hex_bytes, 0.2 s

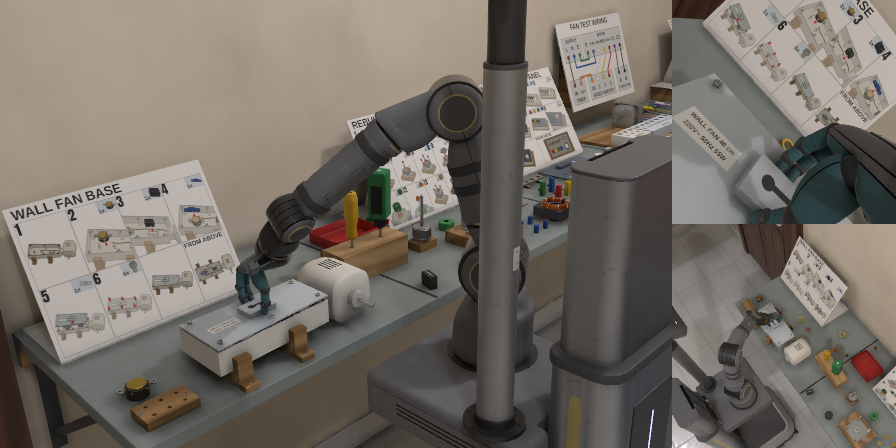R -175 607 1188, 0 100 0, -67 0 74, 35, tips 13 14 104, 18 61 105, 3 62 105. Base. Camera 703, -2 36 93, 100 5 0

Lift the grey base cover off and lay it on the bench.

7FE7FF7D9800800800C17800800800800800800800800800800800800
